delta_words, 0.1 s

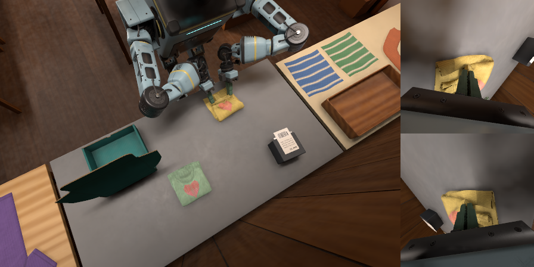R 83 916 512, 40 79 -47, -32 60 73, 3. L 181 916 563, 21 79 -58, 46 -60 -65, 3. Base. Camera 956, 2 94 34, 100 -2 0

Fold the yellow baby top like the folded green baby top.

R left 2 down 1 away 3 tipnear 2 cw 1 tipright 1 open 2 L left 1 down 1 away 4 tipnear 3 ccw 1 tipright 1 close 3 B500500500
